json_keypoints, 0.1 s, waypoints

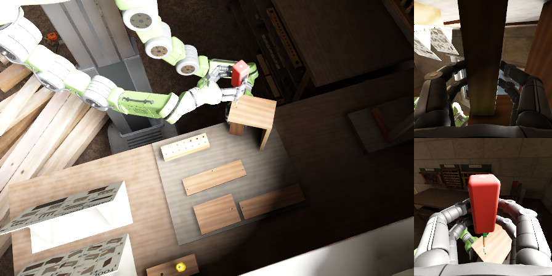R 361 445 1295, -26 95 -17, 97 26 0, 35, tips 19 -24 146, 18 26 146, -18 27 146, -18 -24 146. L 365 468 955, 86 -51 -2, 51 86 2, 53, tips 19 33 146, 18 -35 146, -18 -34 146, -18 34 146. Base. Camera 901 188 2208, -37 10 -92, 30 95 -2
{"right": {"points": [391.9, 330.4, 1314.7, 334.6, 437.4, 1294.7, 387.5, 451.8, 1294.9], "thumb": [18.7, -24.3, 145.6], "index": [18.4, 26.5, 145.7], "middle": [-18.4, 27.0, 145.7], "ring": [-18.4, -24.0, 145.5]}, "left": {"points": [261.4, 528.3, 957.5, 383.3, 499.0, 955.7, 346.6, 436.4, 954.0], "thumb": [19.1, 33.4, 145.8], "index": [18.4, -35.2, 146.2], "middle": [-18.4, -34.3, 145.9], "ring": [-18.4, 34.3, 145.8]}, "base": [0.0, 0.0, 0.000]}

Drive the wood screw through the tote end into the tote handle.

{"right": {"points": [392.6, 332.5, 1314.2, 341.8, 441.4, 1294.3, 381.5, 452.2, 1294.4], "thumb": [18.5, 14.6, 123.6], "index": [17.4, -25.7, 113.7], "middle": [-19.4, -25.9, 113.6], "ring": [-19.4, 26.1, 111.6]}, "left": {"points": [261.2, 527.0, 957.5, 379.3, 491.2, 955.0, 349.9, 441.2, 953.8], "thumb": [18.6, -6.8, 128.0], "index": [18.4, 21.3, 115.5], "middle": [-18.4, 21.2, 115.8], "ring": [-18.4, -21.2, 115.7]}, "base": [0.2, -0.5, 0.000]}
